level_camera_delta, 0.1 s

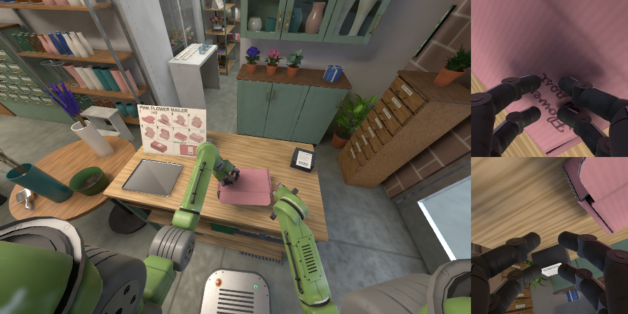R 221 631 323, 26 77 59, -76 -22 61, 16, tips 18 -16 146, 18 16 147, -18 16 147, -18 -17 147. L -22 667 430, 33 93 17, -73 36 -58, 16, tips 18 16 146, 18 -16 146, -18 -17 146, -18 16 147. Base. Camera 773, 0 76 65, 100 0 0

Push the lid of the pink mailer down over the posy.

R500499496497513510501t500500500i500501500m500501500r500500500 L500512498500500500505t500504502i500501500m500500500r500500500 B500500500
